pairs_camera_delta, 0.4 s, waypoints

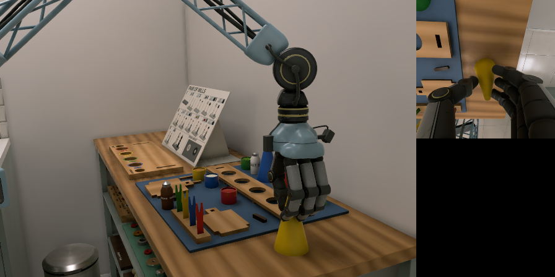R 173 138 799, 3 98 18, 38 16 -91, 35, tips 0 -28 175, 30 22 177, 0 30 179, -30 22 177. Base. Camera 411, -4 -97 -22

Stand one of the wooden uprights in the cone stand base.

position x=-4 y=-47 z=-9 grip=+17 thumb thumb_x=+0 thumb_y=-12 thumb_z=+1 index index_x=+0 index_y=+15 index_z=+2 middle middle_x=+0 middle_y=+8 middle_z=-1 ring ring_x=+0 ring_y=+15 ring_z=+2 | base forward=+0 left=+0 turn_left=+0.0
